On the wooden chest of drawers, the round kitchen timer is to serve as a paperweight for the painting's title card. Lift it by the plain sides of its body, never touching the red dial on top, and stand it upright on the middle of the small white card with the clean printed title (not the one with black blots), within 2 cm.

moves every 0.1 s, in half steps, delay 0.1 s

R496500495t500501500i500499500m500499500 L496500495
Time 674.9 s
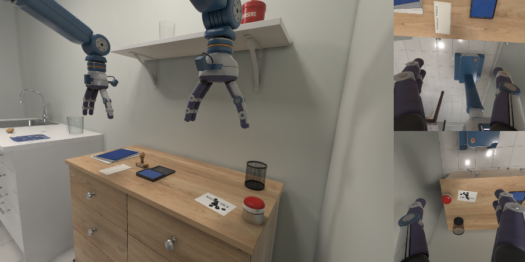C510 R511511364500600500417500555126t500425646i512574647m488574647e462435294 L409516424500600500583500445126t500575645i512426647m488426647e363432355

R508502497503514500500t500512500i500488500m500488500 L498496497
R520512497507532499500
R539528497511556501500t500511499i500489499m500489499
R553542496517582502500t500502500i500499500m500499500
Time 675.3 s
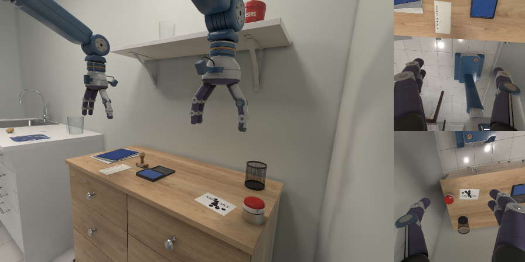C510 R514512365500600503426498567110t500436646i512563647m488563647e464435294 L409516424500600500583500445126t500575645i512426647m488426647e363432355

R559552497519594505500t500513502i500491502m500491502 L501498494
R556558497520596510500t500499500i500499500m500499500
R553562496521598514500t500500499
R550564496522598515500t500503500i500496500m500496500
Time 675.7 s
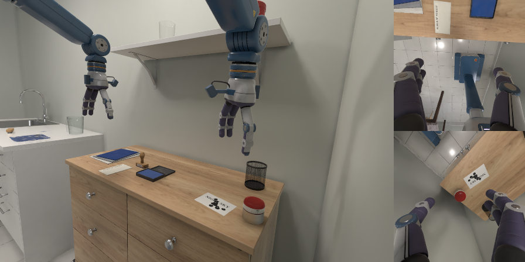C510 R526524366500599517484484597099t500442647i512558648m488558648e475440290 L409516424500600500583500445126t500575645i512426647m488426647e363432355

R546564494522596518500t500519501i500485501m500485501 L498498497
R545568492520598522500t500499499i500502499m500502499
R542570492521598527500
R541572493522596531500t500488498
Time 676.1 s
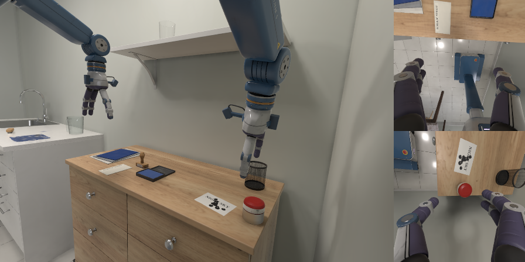C510 R536538366502595530552473581088t500448647i512552648m488552648e486447285 L409516424500600500583500445126t500575645i512426647m488426647e363432355

R537570491522590531500
R530566489520584532500
R521560488518574529500
R514548489514558524500
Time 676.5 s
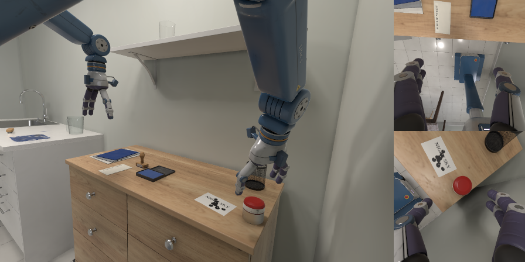C510 R543553366503590543594482529104t500439645i512560646m488560646e495456282 L409516424500600500583500445126t500575645i512426647m488426647e363432355

R508532491509540518500
R503518490506524511500
R498506491504512505500
hold
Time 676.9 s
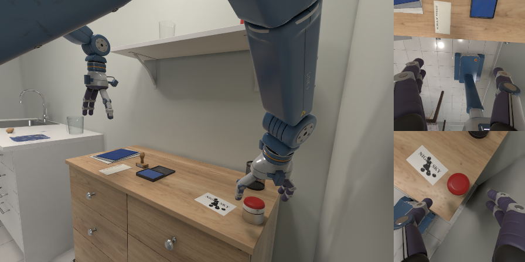C510 R545560367505587548600493504104t500439645i512560646m488560646e499461282 L409516424500600500583500445126t500575645i512426647m488426647e363432355

hold
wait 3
R499494488
R497494487498502501500
hold
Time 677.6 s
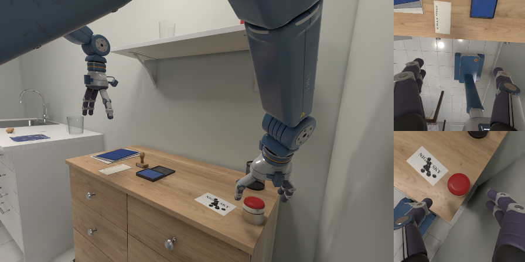C510 R545560367505587549600493503104t500439645i512560646m488560646e499461281 L409516424500600500583500445126t500575645i512426647m488426647e363432355

hold
R498498491t500502500i500498500m500498500
R499512498t500513500i500487500m500487500
R498528507499502498500
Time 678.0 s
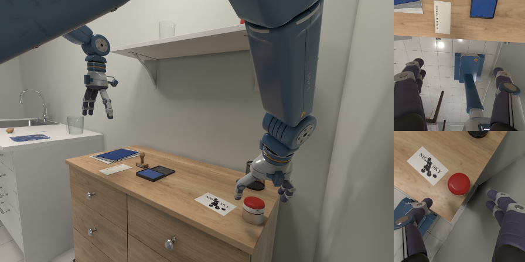C510 R545560367504587549600494503103t500440645i512559646m488559646e499461281 L409516424500600500583500445126t500575645i512426647m488426647e363432355

R498542517i500494500m500494500
R499552524500500497500t500503500i500499500m500499500
R497556525t500501501i500493500m500493500
R497548522t500496500i500496500m500496500
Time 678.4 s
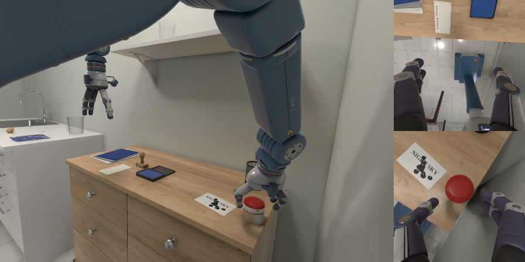C510 R545570372505587549600493503082t500451645i512550646m488550646e499465291 L409516424500600500583500445126t500575645i512426647m488426647e363432355

R498540517t500501500
R499532511t500506499i500495500m500495500
R499522506t500518499i500488500m500488500
R500514503t500501500i500501500m500501500
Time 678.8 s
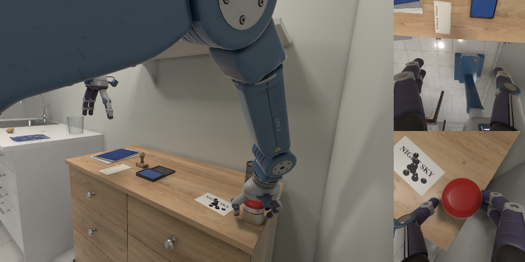C510 R545579377505587549600492503074t500453645i512544646m488544646e499471300 L409516424500600500583500445126t500575645i512426647m488426647e363432355

R499506498
Ri500508500
Ri500504500m500504500
hold
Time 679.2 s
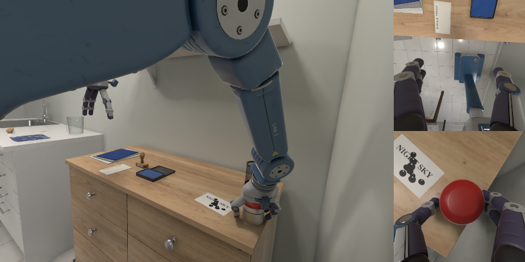C510 R545580378505587549600492503076t500453645i512546646m488545646e499473302 L409516424500600500583500445126t500575645i512426647m488426647e363432355

hold
hold
hold
R501496492
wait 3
Rt500512500i500488500m500488500
